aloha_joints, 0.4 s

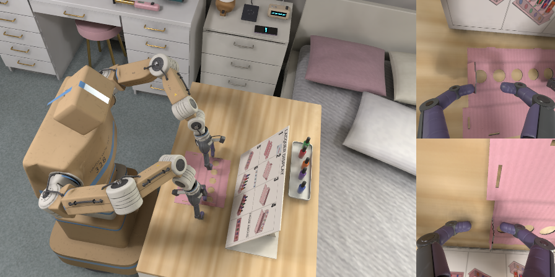R joints 130 6 -120 81 -64 16 75, 543 -131 3, 35 -1 -94, 0 100 -1, 47, tips 0 -32 130, 0 32 131. L joints 131 3 -117 77 -59 20 -99, 544 70 27, 34 -15 -93, 1 -99 16, 43, tips 0 33 130, 0 -26 129. Torso joints 267. Base. Camera 586 -771 1404, -5 57 -82, 99 16 5
[2.284, 0.058, -2.036, 1.346, -1.023, 0.347, -1.733, 0.34, 0.000, 0.033, 0.130, 0.000, -0.026, 0.129, 2.271, 0.097, -2.089, 1.412, -1.113, 0.278, 1.318, 0.37, 0.000, -0.032, 0.130, 0.000, 0.032, 0.131, 0.267, 0.000, 0.000, 0.000]

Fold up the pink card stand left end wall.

[2.249, 0.011, -2.033, 1.302, -1.007, 0.336, -1.716, 0.37, 0.000, 0.033, 0.130, 0.000, -0.031, 0.131, 2.262, 0.085, -2.097, 1.406, -1.115, 0.274, 1.319, 0.44, 0.000, -0.032, 0.130, 0.000, 0.040, 0.136, 0.267, 0.000, 0.000, 0.001]
